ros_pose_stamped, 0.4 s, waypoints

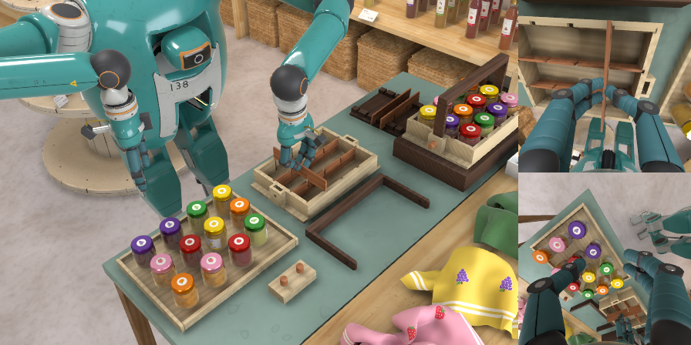R 357 -292 995, 1 1 -100, -86 50 0, 54, tips 0 -36 145, 12 35 146, -12 35 146. L 476 32 883, -5 13 -99, 0 -99 -13, 0, tips 0 8 144, 12 -7 146, -12 -7 146. Base. Camera 1193 -651 1711, -60 47 -65, 67 74 -8
right_pose: {position: {x: 0.3574, y: -0.2925, z: 0.9949}, orientation: {x: -0.498, y: 0.867, z: 0.001, w: 0.004}}
right_gripper: {position: 0.0537}
right_thumb: {thumb_x: 0.0000, thumb_y: -0.0360, thumb_z: 0.1454}
right_index: {index_x: 0.0115, index_y: 0.0348, index_z: 0.1463}
right_middle: {middle_x: -0.0115, middle_y: 0.0348, middle_z: 0.1464}
left_pose: {position: {x: 0.4758, y: 0.0318, z: 0.8827}, orientation: {x: -0.998, y: -0.001, z: 0.025, w: 0.064}}
left_gripper: {position: 0.0000}
left_thumb: {thumb_x: 0.0000, thumb_y: 0.0076, thumb_z: 0.1444}
left_index: {index_x: 0.0115, index_y: -0.0069, index_z: 0.1462}
left_middle: {middle_x: -0.0115, middle_y: -0.0072, middle_z: 0.1461}
base: {forward: 0.0000, left: 0.0000, turn_left: 0.000}

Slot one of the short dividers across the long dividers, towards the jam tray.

right_pose: {position: {x: 0.3575, y: -0.2924, z: 0.9947}, orientation: {x: -0.498, y: 0.867, z: 0.001, w: 0.004}}
right_gripper: {position: 0.0544}
right_thumb: {thumb_x: 0.0000, thumb_y: -0.0363, thumb_z: 0.1454}
right_index: {index_x: 0.0115, index_y: 0.0352, index_z: 0.1464}
right_middle: {middle_x: -0.0115, middle_y: 0.0352, middle_z: 0.1464}
left_pose: {position: {x: 0.4741, y: 0.0327, z: 0.8735}, orientation: {x: -0.998, y: -0.007, z: 0.004, w: 0.062}}
left_thumb: {thumb_x: 0.0000, thumb_y: -0.0159, thumb_z: 0.1295}
left_index: {index_x: 0.0115, index_y: 0.0140, index_z: 0.1353}
left_middle: {middle_x: -0.0115, middle_y: 0.0123, middle_z: 0.1356}
base: {forward: 0.0000, left: -0.0001, turn_left: 0.000}
